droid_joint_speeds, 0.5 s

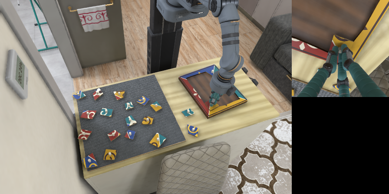R joints -10 18 63 73 -13 51 -5, 669 -38 44, 0 1 -100, 30 95 1, 10. Torso joints 887. Base. Camera 1136 -566 921, -56 19 -81, 31 95 0

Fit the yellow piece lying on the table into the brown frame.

[0.00, 0.00, 0.03, -0.01, 0.01, -0.03, 0.01, 1.00, 0.000, 0.000, 0.000, 0.000]
